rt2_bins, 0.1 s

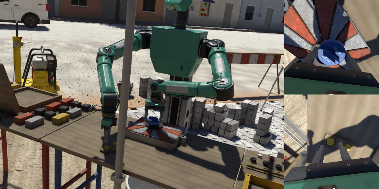R 732 -89 77, 0 -1 -100, -93 -36 0, 42. L 419 30 105, 1 0 -100, 62 -78 1, 79. Base. Camera 1891 611 748, -87 -40 -30, -44 89 9

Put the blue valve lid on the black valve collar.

0 128 128 128 127 128 128 158 119 126 126 128 128 129 95 128 128 128
